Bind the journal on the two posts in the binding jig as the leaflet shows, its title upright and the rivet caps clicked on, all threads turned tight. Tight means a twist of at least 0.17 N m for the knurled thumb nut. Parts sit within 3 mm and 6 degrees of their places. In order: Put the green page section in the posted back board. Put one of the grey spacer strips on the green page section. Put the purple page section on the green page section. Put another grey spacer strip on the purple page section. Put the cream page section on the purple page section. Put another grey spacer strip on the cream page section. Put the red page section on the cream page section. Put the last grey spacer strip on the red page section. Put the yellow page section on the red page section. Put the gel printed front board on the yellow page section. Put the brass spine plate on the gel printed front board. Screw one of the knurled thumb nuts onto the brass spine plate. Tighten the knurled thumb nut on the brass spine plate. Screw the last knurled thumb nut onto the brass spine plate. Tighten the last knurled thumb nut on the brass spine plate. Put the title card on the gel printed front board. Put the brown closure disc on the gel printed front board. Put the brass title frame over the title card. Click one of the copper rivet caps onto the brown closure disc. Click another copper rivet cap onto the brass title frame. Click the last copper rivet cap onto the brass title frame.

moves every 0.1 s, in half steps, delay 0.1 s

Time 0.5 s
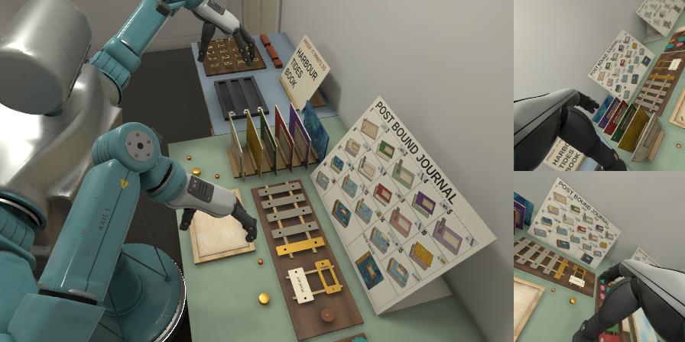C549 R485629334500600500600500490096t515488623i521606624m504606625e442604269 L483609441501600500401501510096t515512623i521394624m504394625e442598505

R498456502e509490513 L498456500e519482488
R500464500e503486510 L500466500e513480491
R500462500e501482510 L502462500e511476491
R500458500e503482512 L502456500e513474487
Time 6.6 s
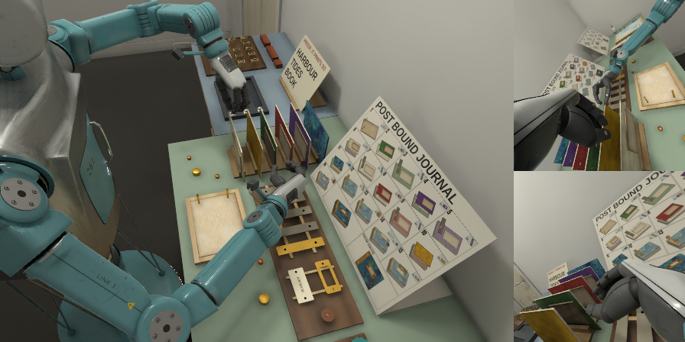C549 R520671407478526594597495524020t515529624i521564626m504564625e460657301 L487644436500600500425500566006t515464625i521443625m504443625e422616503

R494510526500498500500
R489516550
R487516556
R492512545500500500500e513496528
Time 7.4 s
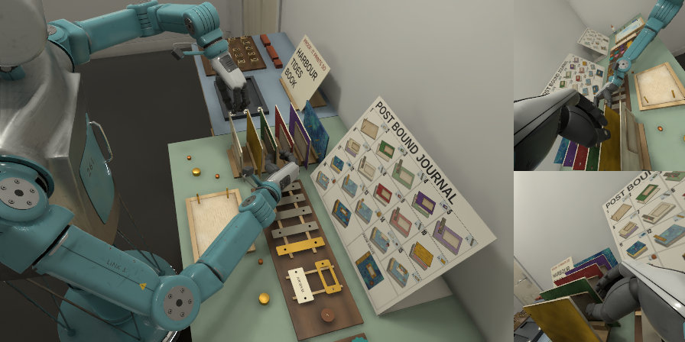C549 R516675422477526594597495525020t515529624i521564626m504564625e463658312 L487644436500600500425500566006t515464625i521443625m504443625e422616503

hold
Rt500503500i500497500m500497500
Rt500505500i500494500m500495500
Rt500505500m500495500
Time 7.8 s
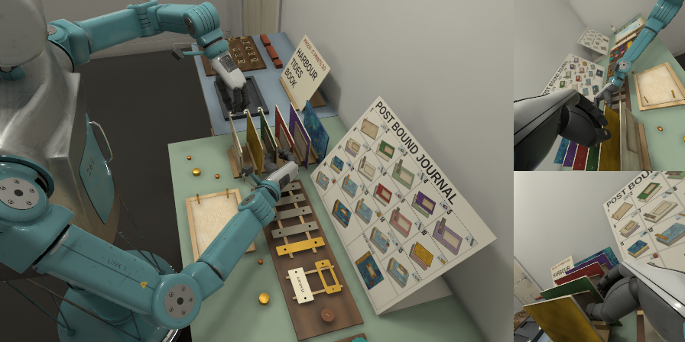C549 R516675422477526594597495525013t515532624i521560626m504561626e463658312 L487644436500600500425500566006t515464625i521443625m504443625e422616503

Rt500505500i500494500m500495500
Rt500504500i500494500m500495500
Rt500504500i500494500m500495500
Rt500504500i500494500m500494500
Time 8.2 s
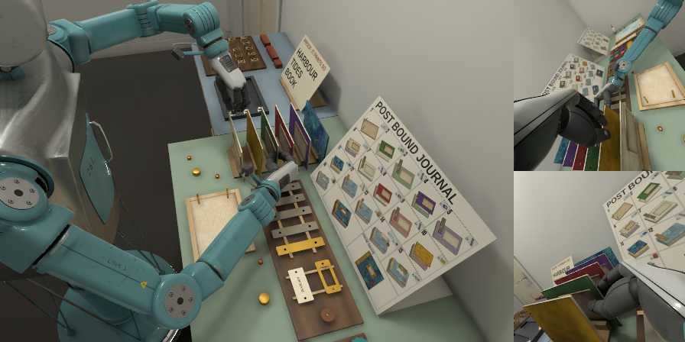C549 R516675422477526594597495525005t515536625i521555626m504556626e463658312 L487644436500600500425500566006t515464625i521443625m504443625e422616503

Rt500501500i500497499m500497500
Rt501515494i499489495m500496497
Rt503530486i498481490m501492494
Rt505539478i497475486m501489493
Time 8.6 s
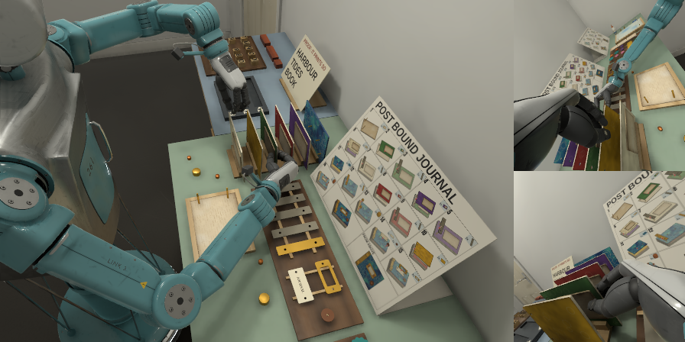C549 R516675422477526594597495525001t515537624i521553625m504553625e463658312 L487644436500600500425500566006t515464625i521443625m504443625e422616503

Rt505537479
Ri497474486m500489494
Rt505536480
hold
R500496500
R500472496e502496492
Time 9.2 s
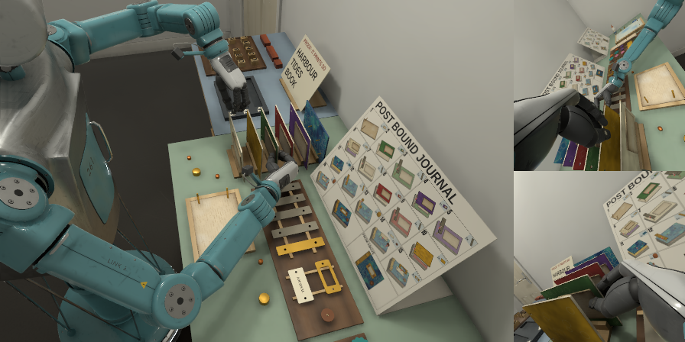C549 R516675422477526594597496525000t516539624i521553626m504553624e463658312 L487644436500600500425500566006t515464625i521443625m504443625e422616503

R504448482
R517444437498500504500
R529454394498500508500
R535458372498500514500
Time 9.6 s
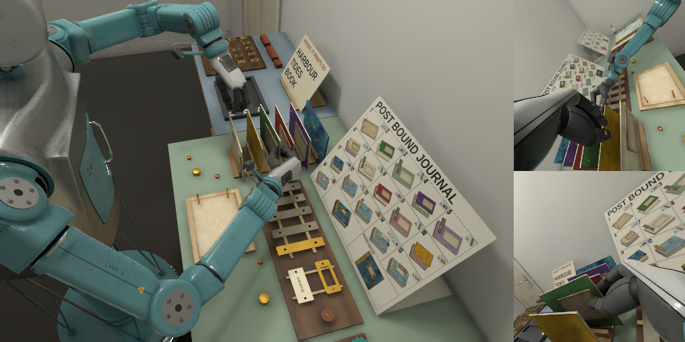C549 R520665410477527594597498524000t515539624i521553626m504553624e464653301 L487644436500600500425500566006t515464625i521443625m504443625e422616503

R533456372495498524500
R519462378492500536500
R501472387486502547500
R473494414481502558500e491434431
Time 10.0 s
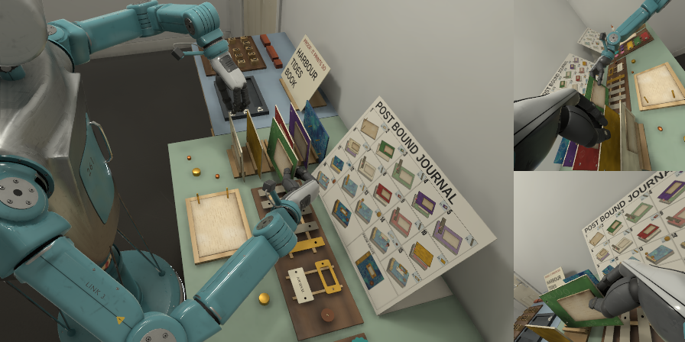C549 R524658387472526592595518524000t515539624i521553626m504553624e461643284 L487644436500600500425500566006t515464625i521443625m504443625e422616503

R448512442478504565500
R435526460477504567500
R431528464477506567500
R430528466477506567500
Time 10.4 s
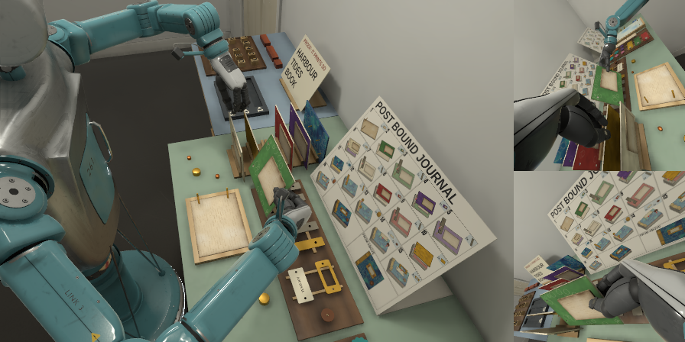C549 R511661373462525589573567512000t515539624i521553626m504554624e459633275 L487644436500600500425500566006t515464625i521443625m504443625e422616503

R430528466476504568500
R430528466476504568500
R428528465477504567500
R430528466477504567500
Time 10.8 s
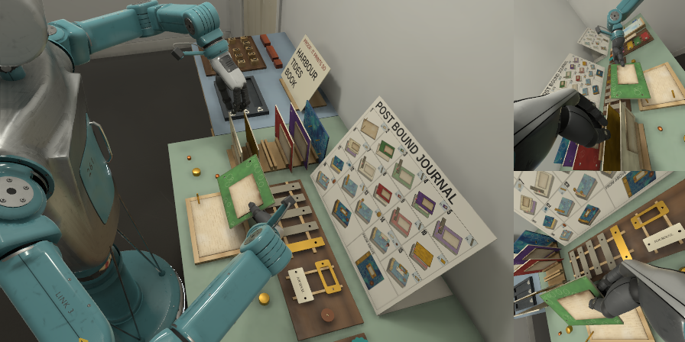C549 R496667366455520587533594496000t515539624i521553626m504554624e458629272 L487644436500600500425500566006t515464625i521443625m504443625e422616503

R433528468479502563500
R459518480485502540500
R486508493495500515500
hold
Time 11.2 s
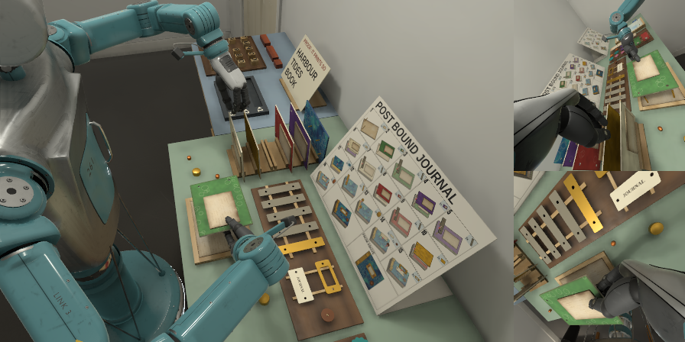C549 R487671361452516586504599485000t515539624i521553626m504554625e457629271 L487644436500600500425500566006t515464625i521443625m504443625e422616503

hold
R493510501496500500500
R488518501492500498500
R490518502494500499500e501496498
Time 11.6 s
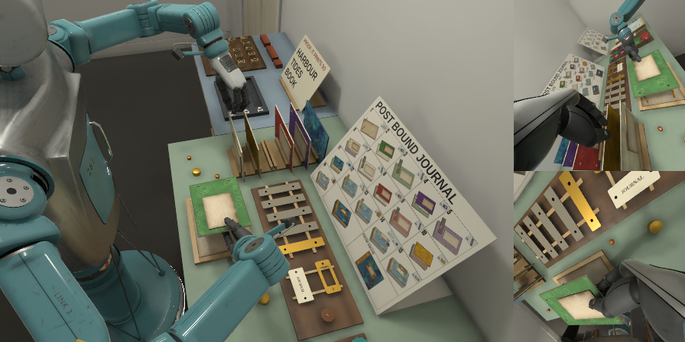C549 R486672361451517586504598483000t515539624i521553626m504554625e457630272 L487644436500600500425500566006t515464625i521443625m504443625e422616503

R495516502
hold
hold
hold
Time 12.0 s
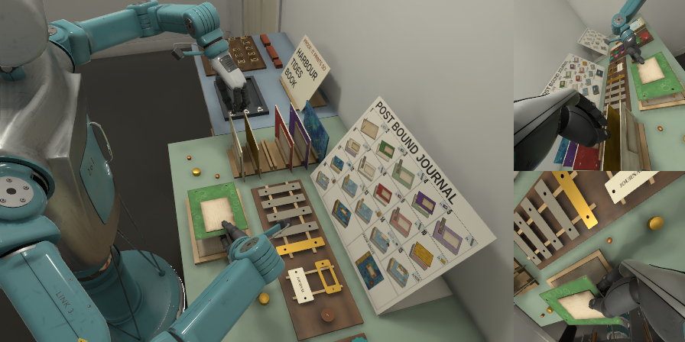C549 R485675361452519585504598481000t515539624i521553626m504554625e458629272 L487644436500600500425500566006t515464625i521443625m504443625e422616503

R500502500498502499500
R499504497498504499500
R499508497
R500510500
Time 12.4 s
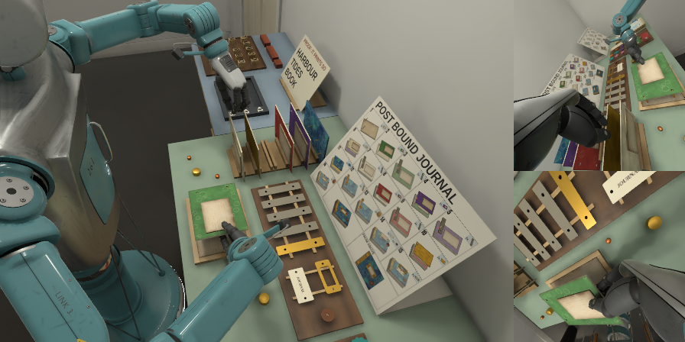C549 R485676361453520586505598480000t515539624i521553626m504554625e457629271 L487644436500600500425500566006t515464625i521443625m504443625e422616503

R499508502
hold
R500500500
hold
R500502500
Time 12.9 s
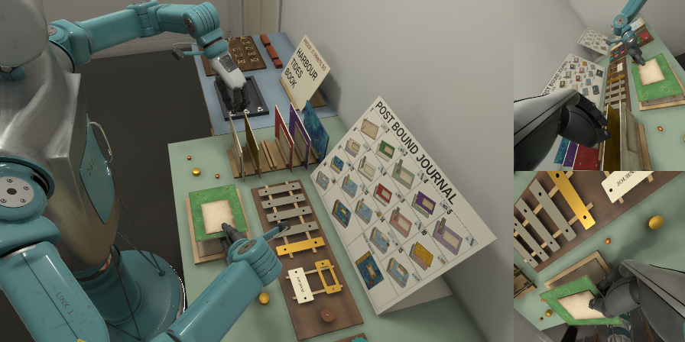C549 R485677361453520586505598480000t515539624i521553626m504554625e457630271 L487644436500600500425500566006t515464625i521443625m504443625e422616503

R500512500498500499500
R500524500
R500532500496498498500
R500532500495498497500t504528487i498479490m501492496
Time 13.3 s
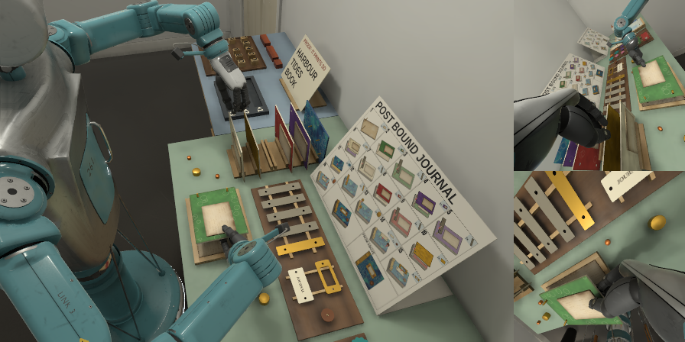C549 R485681361453521585505598479000t515539624i521553626m504554625e457631272 L487644436500600500425500566006t515464625i521443625m504443625e422616503

R503522499489500495500t501510497i499493497m500497499
R503510499486500493500t500499500i500501500m500501500
R501502498484498492500t500499500i501501500
R501500498484498492500t500498500i500502500m500502500
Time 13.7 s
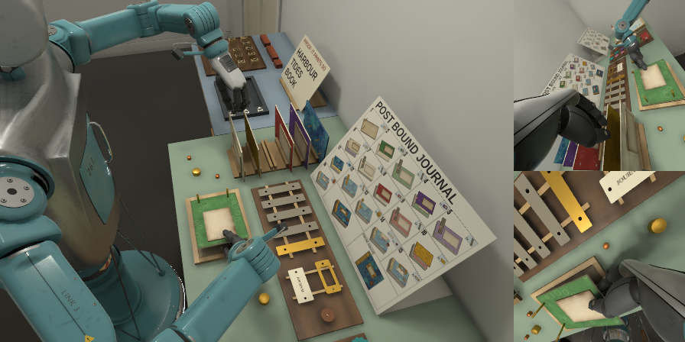C549 R485684361453531583510595470004t515537624i521555626m504555625e459631273 L487644436500600500425500566006t515464625i521443625m504443625e422616503

R502500496483500490500m500502499
R503500495483500490500t500495499i500507499m500505499
R508500484487500494500t500496500m500505500
R515500474t500497500i500505500
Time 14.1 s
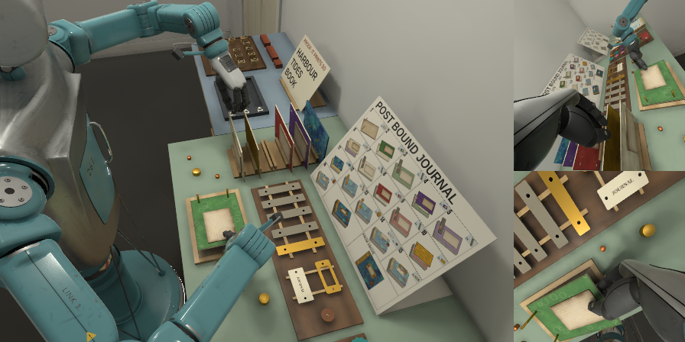C549 R486685359455543578516590460012t515533624i521560625m504560624e460630274 L487644436500600500425500566006t515464625i521443625m504443625e422616503

R518502467498500499500
R517500468
R511500481
hold
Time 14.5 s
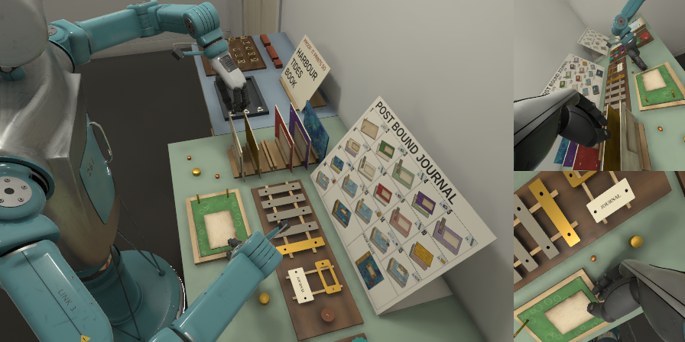C549 R489685353456544578516590459015t515532624i521562626m504561625e458628272 L487644436500600500425500566006t515464625i521443625m504443625e422616503

hold
hold
R510452494507496490500t500494500i500506499m500506500
R522408491513494477500t500491500i500508499m500509500
R529420505524488458500i500508500
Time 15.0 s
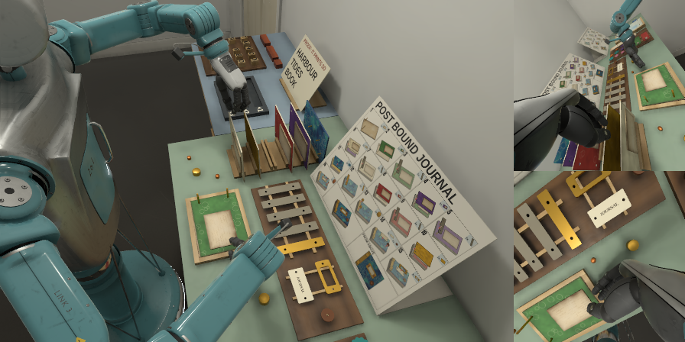C549 R492676352457544579524590463023t515528624i521566625m504566625e457625269 L487644436500600500425500566006t515464625i521443625m504443625e422616503

R528462525536484444500
R529484536540482435500e469496476
R529488536541482433500e472500480
R529488536541480433500
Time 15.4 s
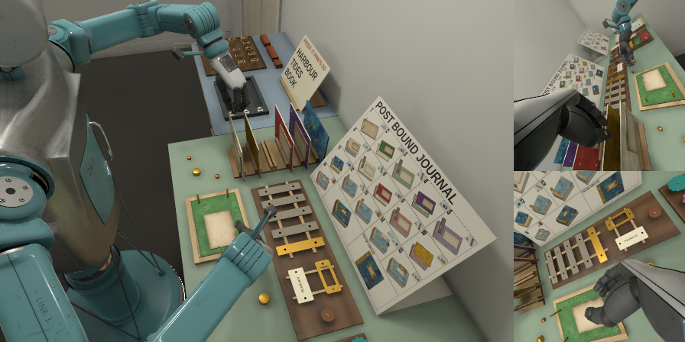C549 R498669359465538585564576492032t515523624i521570625m504570625e451624264 L487644436500600500425500566006t515464625i521443625m504443625e422616503

R532492535538476434500
R535496533534470434500
R537500529528464433500
R537504524518458435500
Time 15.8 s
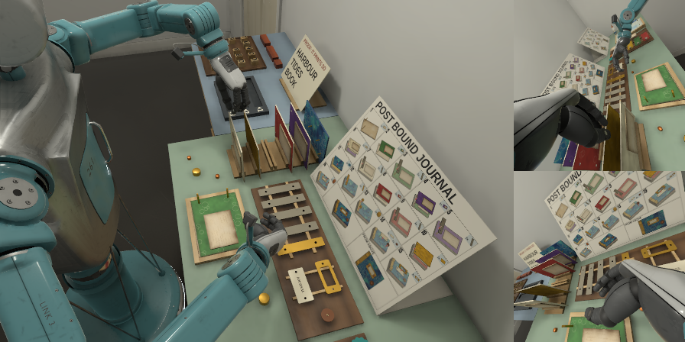C549 R505668366462534586590537525032t515523624i521570625m504570625e451632267 L487644436500600500425500566006t515464625i521443625m504443625e422616503

R537506520508452437500
R535508515497446441500
R532512511489444444500
R530512508484444446500
